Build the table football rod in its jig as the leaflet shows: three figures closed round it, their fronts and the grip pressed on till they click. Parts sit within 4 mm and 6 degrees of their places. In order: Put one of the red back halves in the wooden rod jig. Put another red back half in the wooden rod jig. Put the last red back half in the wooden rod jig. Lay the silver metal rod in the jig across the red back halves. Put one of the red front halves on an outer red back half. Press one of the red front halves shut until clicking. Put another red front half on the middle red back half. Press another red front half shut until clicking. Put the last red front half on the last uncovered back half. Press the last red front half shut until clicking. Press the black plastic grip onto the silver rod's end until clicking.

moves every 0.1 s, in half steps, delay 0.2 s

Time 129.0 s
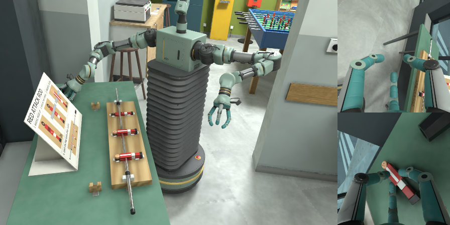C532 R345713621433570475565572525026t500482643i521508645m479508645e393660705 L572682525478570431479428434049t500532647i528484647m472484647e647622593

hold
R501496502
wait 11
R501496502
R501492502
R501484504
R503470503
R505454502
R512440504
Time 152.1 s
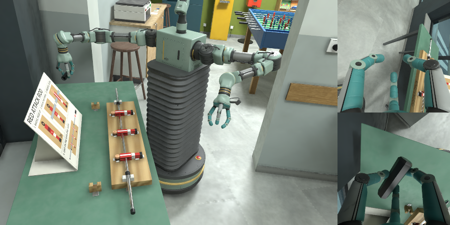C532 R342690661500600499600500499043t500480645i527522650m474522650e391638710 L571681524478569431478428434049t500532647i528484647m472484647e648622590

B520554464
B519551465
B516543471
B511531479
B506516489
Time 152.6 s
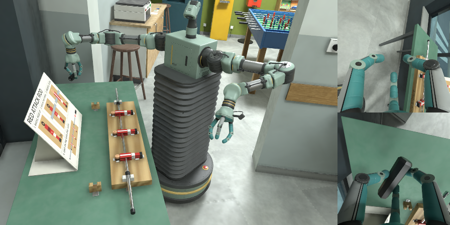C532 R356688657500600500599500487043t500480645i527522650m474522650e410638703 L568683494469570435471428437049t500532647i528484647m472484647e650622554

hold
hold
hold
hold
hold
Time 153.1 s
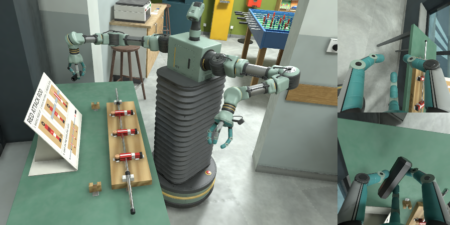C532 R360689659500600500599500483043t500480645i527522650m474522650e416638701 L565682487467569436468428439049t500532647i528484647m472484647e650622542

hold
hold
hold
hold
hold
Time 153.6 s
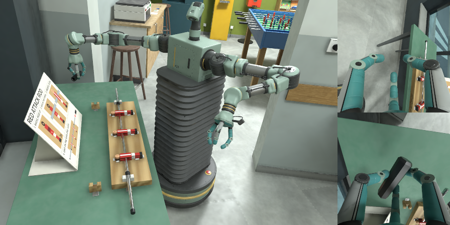C532 R360689658500600500599500483043t500480645i527522650m474522650e416638700 L565683486467570436468428438049t500532647i528484647m472484647e650622542

hold
hold
R517500504500498500500
R534502511499494498500
R563506521499488496500
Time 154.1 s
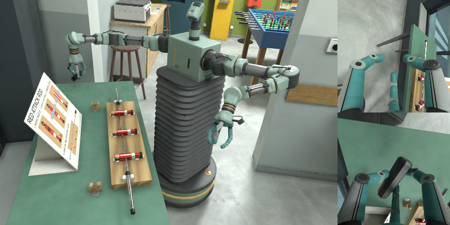C532 R360689658500600500599500483043t500480645i527522650m474522650e416638700 L565682487467570436468428438049t500532647i528484647m472484647e650622542

R587508527500482494500
R608504532499480492500
R618500535498478490500
R625496537498476490500
R627496538500474489500
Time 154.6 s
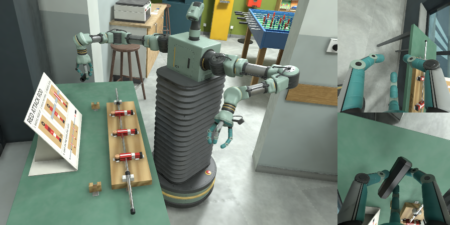C532 R374691662503600500600497493043t500480645i527522650m474522650e420638712 L565682487467569436468428438049t500532647i528484647m472484647e650622542

R627502538500474489500
R627512536500476489500
R622530535500476489500
R614546532501478491500
R602560526501480491500
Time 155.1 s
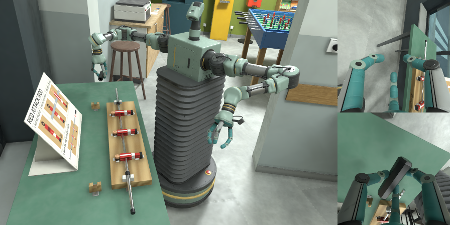C532 R399692669509600501599491510043t500481645i527522650m474522650e429636729 L565682487467569436468428438049t500532647i528484647m472484647e650622542

R585566517502484493500
R562560505500488494500
R538548494
R520528490
hold
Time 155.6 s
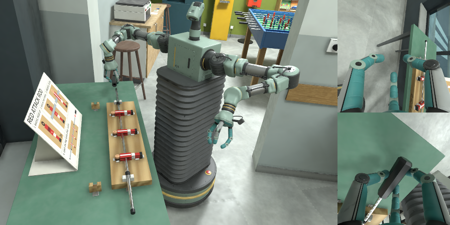C532 R417704673513599503597486522043t500481645i527522650m474522650e435634736 L565682487467570436468428438049t500532647i528484647m472484647e650622542

hold
hold
hold
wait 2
R502498489
R505498474502500499500
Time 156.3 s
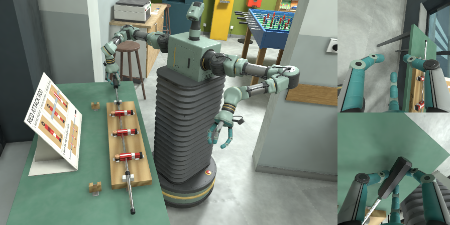C532 R419707672514599503596486522043t500481645i527522650m474522650e434635735 L565682487467570436468428438049t500532647i528484647m472484647e650622542

R508498463
R509498460
R509498462
R511498466
R511496468
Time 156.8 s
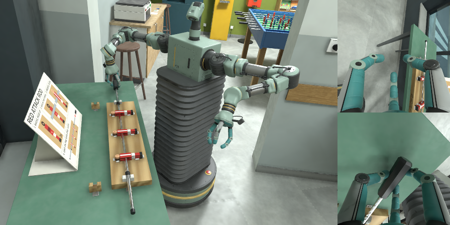C532 R420707666514599503596485522043t500481645i527522650m474522650e431638732 L565682487467570436468428438049t500532647i528484647m472484647e650622542

R511496468
R509496467
R509498467
R509498467
R509498467
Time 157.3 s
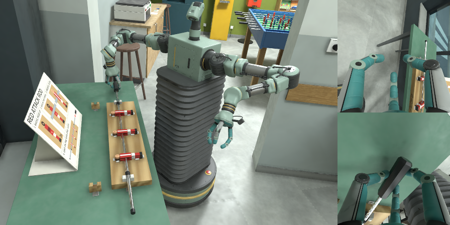C532 R422707659514599503596485522043t500481645i527522650m474522650e428640726 L565682487467570436468428438049t500532647i528484647m472484647e650622542

R511498466
R509498467
R508498469e484504468
R510496469
R510496471497500499500
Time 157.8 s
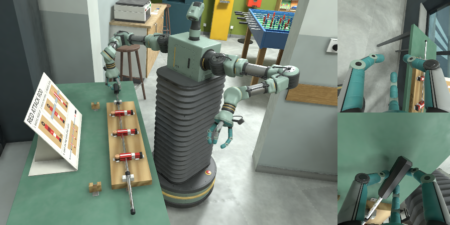C532 R423707654514599504596485522043t500481645i528522650m475523649e424642721 L565682487467569436468428438049t500532647i528484647m472484647e650622542

hold
R508496486
R505496496
R503496507
R501496515
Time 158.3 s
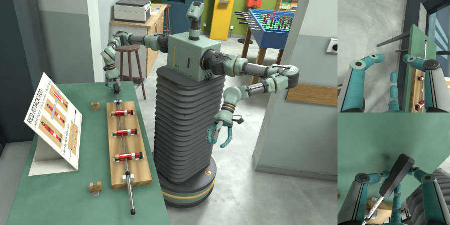C532 R423707652514599504597485522042t500481645i529522650m480523649e423642718 L565682487467569436468428439049t500532647i528484647m472484647e650622541

R499496520
R498496522
R497496520
hold
hold
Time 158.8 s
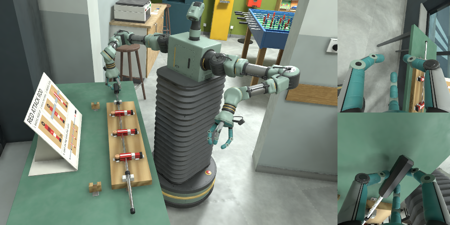C532 R423707654515599503596485522042t500481645i527522650m477523649e425641721 L565683486467570436468428438049t500532647i528484647m472484647e650622542

hold
R501498504t500510496i495493499m503494499
R506498498t500501500i501500500m501500500
R507498497t500499500i502501500m499501500
R510496498t500498500i503501500m497501500
R511496500t500497499i503501499m495501499
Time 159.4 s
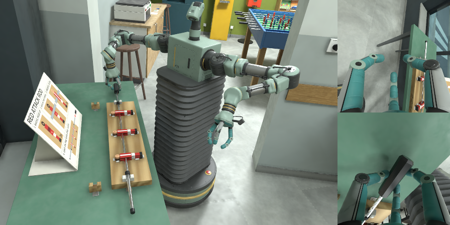C532 R423707654515599503596485522044t500480646i527523650m477524649e425641722 L565682487467570436468428438049t500532647i529484647m472484647e650622542

R510494503t500492500i505501499m493501499
R507490502t500482500i509501498m488501498
R503484503t500471499i515503497m484503498
R500470500t500475500i515504498m484504498
R498452501t500486500i510503498m489503499
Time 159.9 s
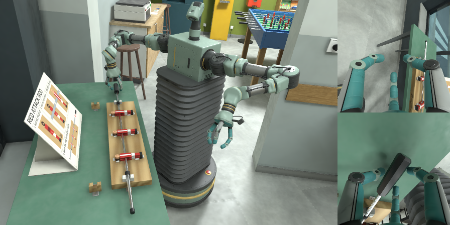C532 R425706654515599503596485522062t500465646i534524649m468524648e425641721 L565682487467570436468428438049t500532647i528484647m472484647e650622542

R510426503t500497501
R529406508i501500500m498500500
R559402514m499499500
R581410521i500499500
R579430522
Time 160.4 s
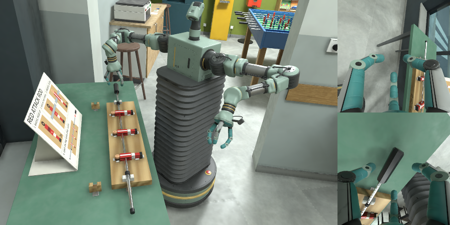C532 R427694654515599503596485522091t500447647i546527647m455527647e425638722 L565682487467570436468428438049t500532647i528484647m472484647e650622542

R565450519
R538472511
R519486506
hold
hold
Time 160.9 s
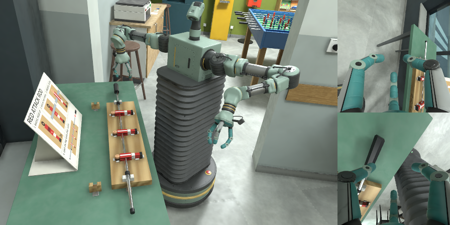C532 R439682657514599503596486522090t500447647i546526647m454526647e426633725 L565682487467569436468428438049t500532647i528484647m472484647e650622542

hold
hold
hold
hold
hold
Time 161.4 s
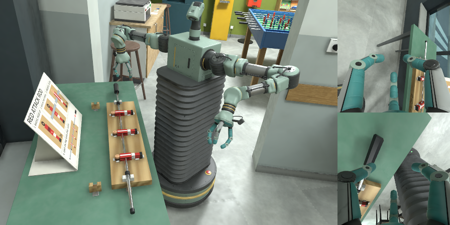C532 R440682657515599503596485522090t500447647i546526647m454526647e426633725 L565682487467570436468428438049t500532647i528484647m472484647e650622542

hold
hold
hold
hold
hold
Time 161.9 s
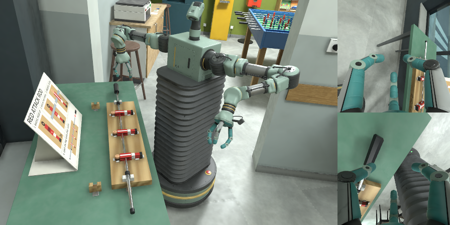C532 R440682657515599503596485522090t500447647i546526647m454526647e426633725 L565682487467570436468428438049t500532647i528484647m472484647e650622542

done
